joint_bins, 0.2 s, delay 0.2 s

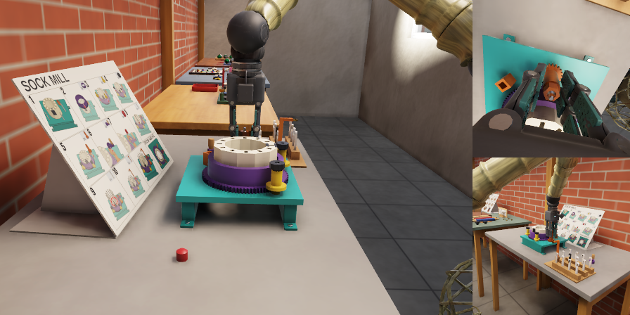R joints 132 32 42 114 -63 -59 -30, 665 -133 112, 0 -1 -100, -100 1 0, 27. Torso joints 545. Base. Camera 657 751 346, 3 -95 -30, -100 -4 3

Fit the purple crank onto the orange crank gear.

132 129 129 128 132 124 126 61 128 128 128 128
